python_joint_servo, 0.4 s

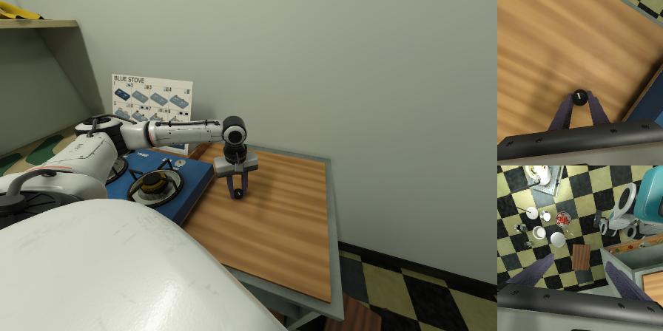R joints 114 103 -83 141 -69 113 -139, 220 -381 211, 0 0 -100, 0 100 0, 128. L joints 63 68 -70 111 79 -89 100, 409 336 40, 0 0 -100, -85 52 0, 35. Torso joints 361. Base. Head 40 41. Camera 134 54 518, 57 48 -66, 64 -76 0
right.servo_j([1.986, 1.800, -1.453, 2.454, -1.209, 1.967, -2.420])
right.gripper.move(0.128)
left.servo_j([1.095, 1.184, -1.222, 1.942, 1.375, -1.547, 1.750])
left.gripper.move(0.035)
torso.move(0.361)
base.move(0.000, 0.000, 0.000)
head.move(0.700, 0.720)

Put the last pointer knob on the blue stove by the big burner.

right.servo_j([1.986, 1.800, -1.453, 2.455, -1.209, 1.968, -2.419])
left.servo_j([1.180, 1.292, -1.135, 1.962, 1.494, -1.663, 1.556])
left.gripper.move(0.025)
